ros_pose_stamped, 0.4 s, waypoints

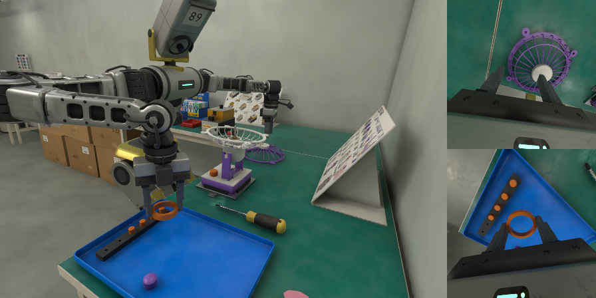R 293 -418 76, 1 0 -100, 73 68 0, 57. L 390 263 99, 0 0 -100, -1 -100 0, 70. Base. Camera 575 -789 375, -34 88 -33, 93 37 3
right_pose: {position: {x: 0.2928, y: -0.4182, z: 0.0755}, orientation: {x: 0.400, y: 0.917, z: 0.001, w: 0.002}}
right_gripper: {position: 0.0571}
left_pose: {position: {x: 0.3902, y: 0.2629, z: 0.0994}, orientation: {x: -1.000, y: 0.004, z: -0.001, w: 0.001}}
left_gripper: {position: 0.0700}
base: {forward: 0.0000, left: 0.0000, turn_left: 0.000}

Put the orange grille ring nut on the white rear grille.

right_pose: {position: {x: 0.3164, y: -0.3057, z: 0.1960}, orientation: {x: 0.399, y: 0.917, z: 0.001, w: 0.001}}
right_gripper: {position: 0.0471}
left_pose: {position: {x: 0.3903, y: 0.2630, z: 0.0993}, orientation: {x: -1.000, y: 0.004, z: -0.001, w: 0.001}}
base: {forward: 0.0001, left: 0.0000, turn_left: 0.000}
